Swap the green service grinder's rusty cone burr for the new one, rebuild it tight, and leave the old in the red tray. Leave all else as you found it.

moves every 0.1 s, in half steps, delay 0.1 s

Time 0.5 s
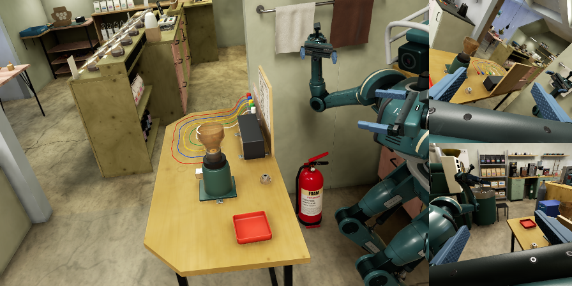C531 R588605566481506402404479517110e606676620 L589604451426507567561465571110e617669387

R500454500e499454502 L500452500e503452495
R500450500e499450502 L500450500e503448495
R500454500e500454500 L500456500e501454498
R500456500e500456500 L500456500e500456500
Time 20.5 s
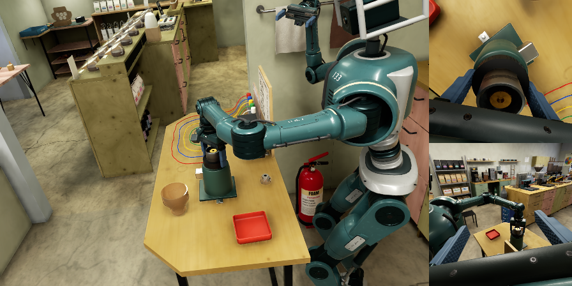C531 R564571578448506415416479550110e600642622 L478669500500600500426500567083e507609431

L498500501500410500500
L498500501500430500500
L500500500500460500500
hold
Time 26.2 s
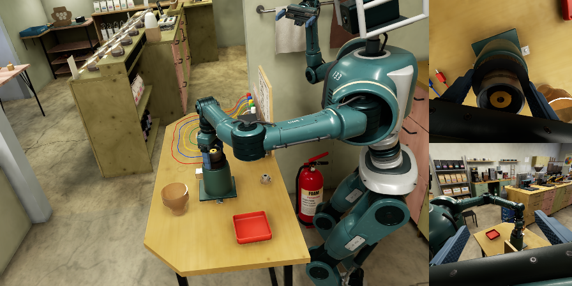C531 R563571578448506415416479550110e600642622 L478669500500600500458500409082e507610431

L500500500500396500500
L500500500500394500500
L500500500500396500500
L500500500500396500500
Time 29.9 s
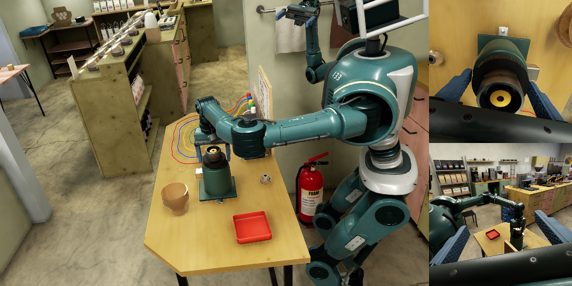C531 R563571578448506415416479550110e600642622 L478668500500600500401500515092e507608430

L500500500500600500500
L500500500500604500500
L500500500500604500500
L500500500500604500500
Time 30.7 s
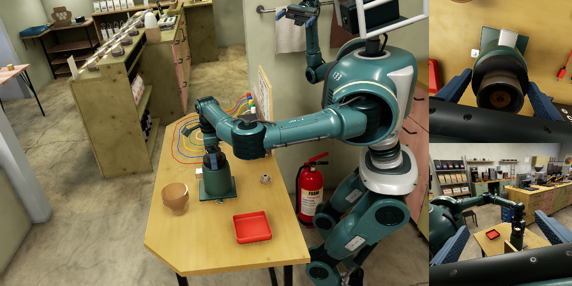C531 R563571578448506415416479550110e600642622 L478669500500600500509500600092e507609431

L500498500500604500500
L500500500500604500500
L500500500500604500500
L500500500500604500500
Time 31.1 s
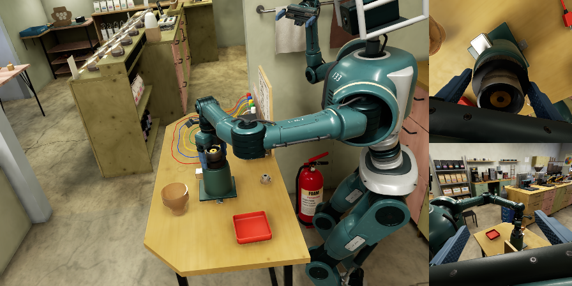C531 R563571578448506415416479550110e600642622 L478668500500600500582500557092e507609431

L500500500500604500500
L500500500500604500500
L500500500500604500500
L500502500500604500500e501494498
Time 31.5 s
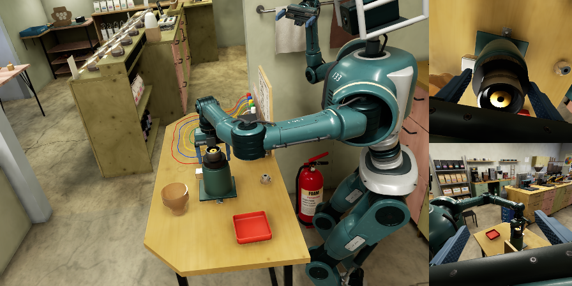C531 R563571578448506415416479550110e600642622 L478668500500600500598500482092e507610431

L500502500500606500500
L500500500500604500500
L500498500499604498500
L500500500499604498500
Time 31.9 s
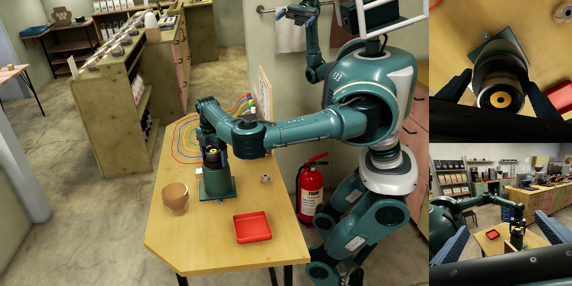C531 R564571578448506415416479550110e600642622 L478669500500600500565500424092e507609431

L500500500500604500500
L500500500500604500500
L500500500500604500500
L500500500500604500500
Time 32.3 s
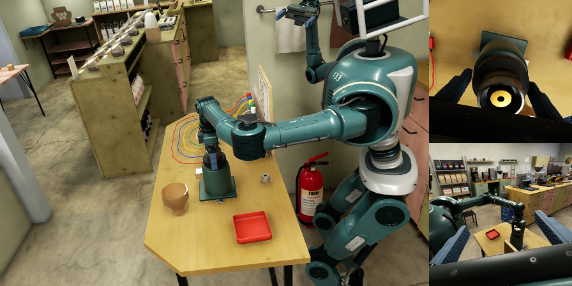C531 R564571578448506415416479550110e600642622 L478668500500600500482500402092e507610431

L500500500500596500500
L500500500500580500500
L500500500500554500500e499496498
L500500500500524500500
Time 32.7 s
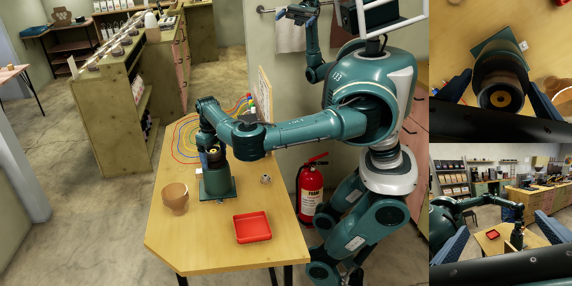C531 R563571578448506415416479550110e600642622 L478669500500600500426500433092e507610430

hold
hold
L500500500500500500460
L500500500500500500460
L500500500500500500460
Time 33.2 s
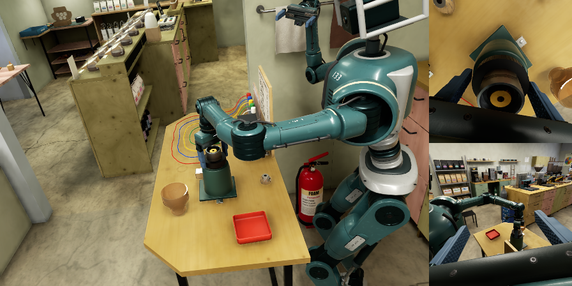C531 R563571578448506415416479550110e600642622 L478668500500600500422500437087e507610430

L500500500500500500460
L500500500500496500490
L500500500500472500490
L500500500500444500490
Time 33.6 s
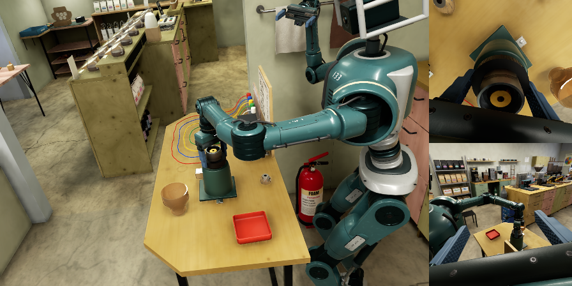C531 R563571578448506415416479550110e600642622 L478668500500600500423500437083e507610430

L500500500500420500500
L500500500500404500500
L500500500500398500500e498496501
L500500500500396500500
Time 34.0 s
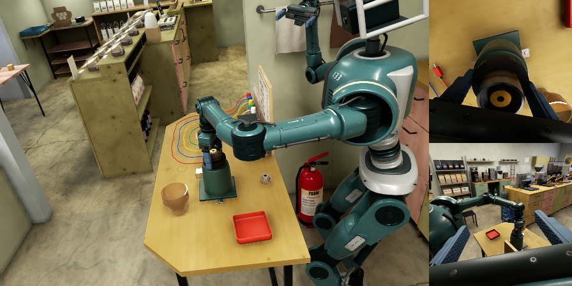C531 R563571578448506415416479550110e600642622 L478668500500600500477500403083e507610431

L500500500500396500500
L500500500500394500500
L500500500500396500500
Re501500502 L500500500500396500500e500494500
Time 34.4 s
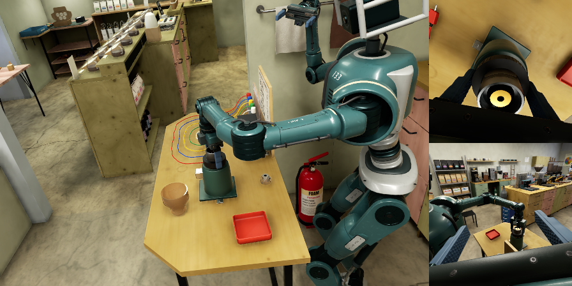C531 R564571578448506415416479550110e600642622 L478668500500600500544500410083e507610431

L500500500500396500500
L500500500500396500500
L500500500500396500500
L500500500500394500500
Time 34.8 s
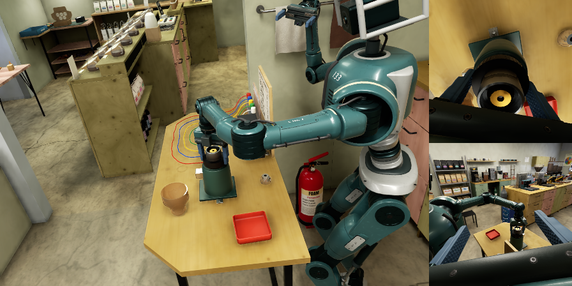C531 R563571578448506415416479550110e600642622 L478668500500600500597500476083e507609430

L498500501500396500500
L498500501500396500500
L498500501500394500500e499492504
L498500501500394500500
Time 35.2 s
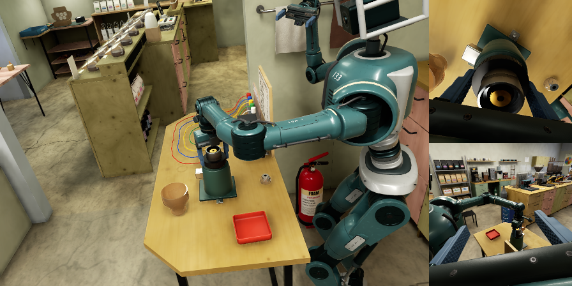C531 R564571578448506415416479550110e600642622 L478668500500600500586500551083e507609430

L498500501500394500500
L498500501498396501500
L498500501498396501500
L498500501498396501500
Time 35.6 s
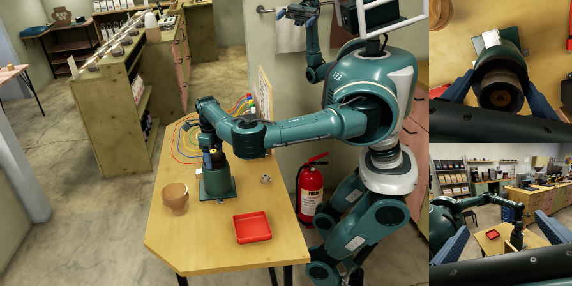C531 R564571578448506415416479550110e600642622 L478668500500600501524499597083e507609430

L498500501498396501500
L498500501498396501500
L498500501498394501500e501492502
L498500501500394500500
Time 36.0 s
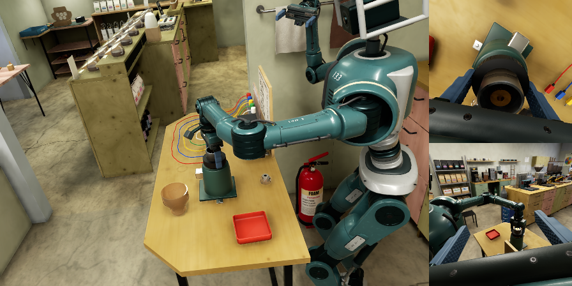C531 R564571578448506415416479550110e600642622 L478668500500600501449499586083e507608430

L498500501500396500500
L498500501500398500500
L498500501500412500500
L498500501500430500500
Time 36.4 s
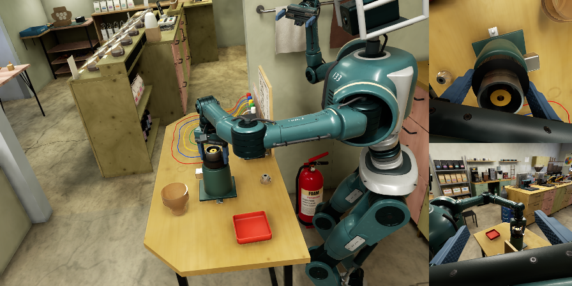C531 R564571578448506415416479550110e600642622 L478668500500600501406499535083e507608430

L500500500500460500500
hold
hold
hold
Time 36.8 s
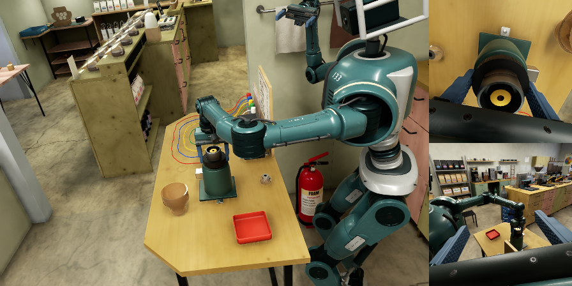C531 R563571578448506415416479550110e600642622 L478668500500600500400500503083e507608430

L500500500500500500510
L500500500500498500509
hold
hold
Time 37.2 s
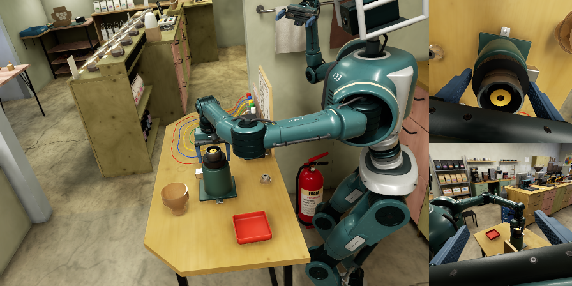C531 R563571578448506415416479550110e600642622 L478668500500600500400500502092e507608430

L500500500500514500500
L500500500499538498500
L500502500499564498500
L500502500500582500500
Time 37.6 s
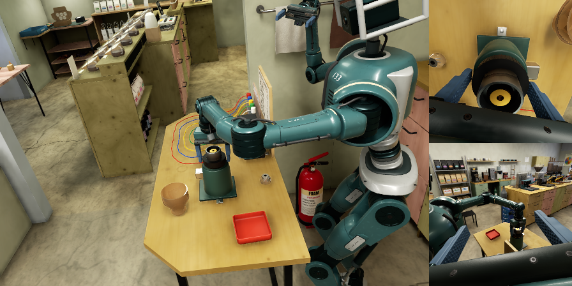C531 R564571578448506415416479550110e600642622 L478668500500600500402500521092e507608431

L500500500501592502500
L500498500500596500500e501494498
L500498500500596500500
L498500501500596500500
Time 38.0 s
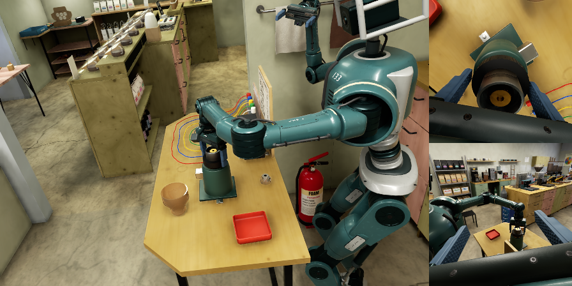C531 R563571578448506415416479550110e600642622 L478668500500600500445500584092e507608431

L500502500500596500500
L500500500500596500500
L500500500500596500500
L500500500500594500500
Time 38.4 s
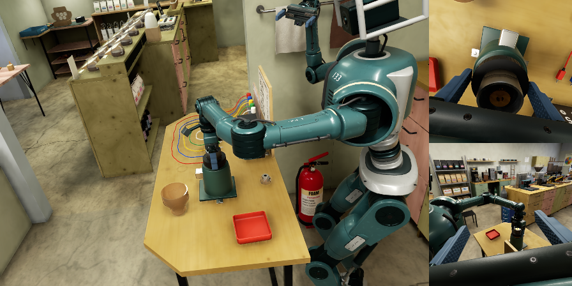C531 R563571578448506415416479550110e600642622 L478668500500600500505500600092e507609431

L500500500500596500500
L500500500500596500500
L500500500500588500500e501494498
L500500500500574500500
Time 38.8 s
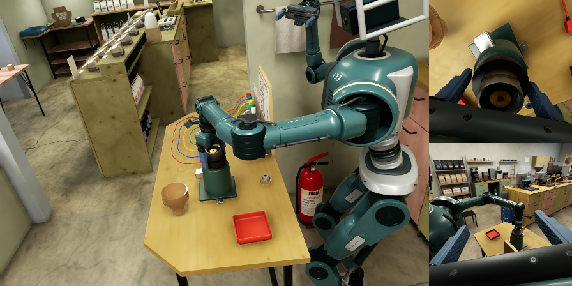C531 R563571578448506415416479550110e600642622 L478668500500600500575500567092e507609431

L500498500500550500500
L500500500500522500500
hold
hold
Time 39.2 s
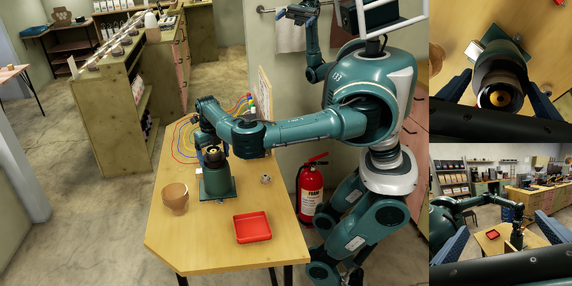C531 R563571578448506415416479550110e600642622 L478668500500600500588500548092e507609431

hold
L500500500500500500460
L500500500500500500460
L500500500500500500460
L500500500500500500490
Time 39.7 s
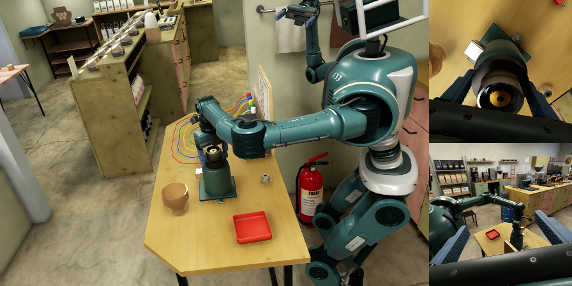C531 R563571578448506415416479550110e600642622 L478668500500600500588500548082e507609431

L500500500500500500490
L500500500500500500490
L500500500500486500500
L500498500500462500500
L500498500500436500500
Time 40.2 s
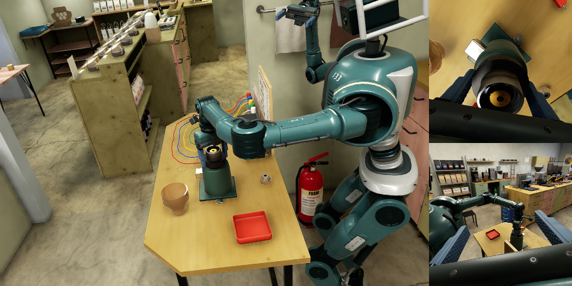C531 R563571578448506415416479550110e600642622 L478668500500600500584500555082e507609431

L500498500500418500500
L500496500500408500500
L500496500500404500500
L500496500500404500500
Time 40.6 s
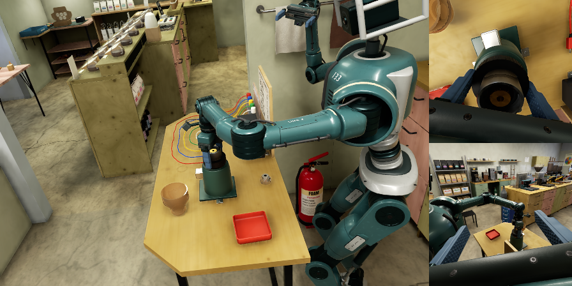C531 R563571578448506415416479550110e600642622 L478668500500600500528500596082e507609431

L500494500500404500500e501490498
L500494500500404500500
L500494500500404500500
L500494500500404500500
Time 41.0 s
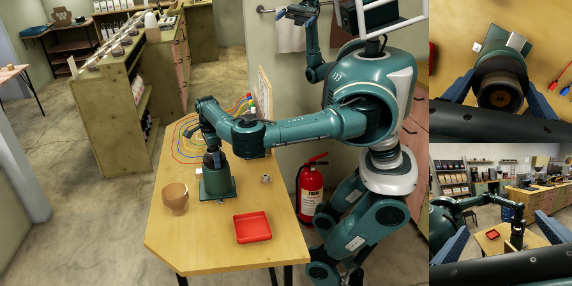C531 R563571578448506415416479550110e600642622 L478668500500600500466500594082e507608431

L500494500500404500500
L500494500500404500500
L500494500500404500500
L500494500500412500500
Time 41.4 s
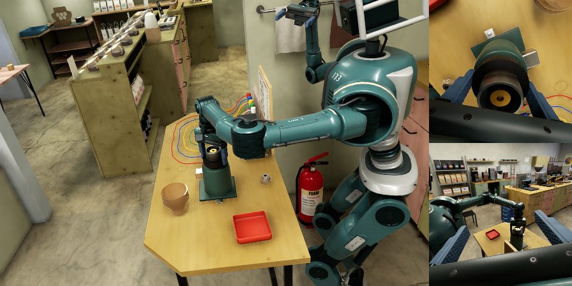C531 R563571578448506415416479550110e600642622 L478667500500600501408500540082e507608430

L500498500498426501500
L500502500498450501500
L500502500500476500500
hold
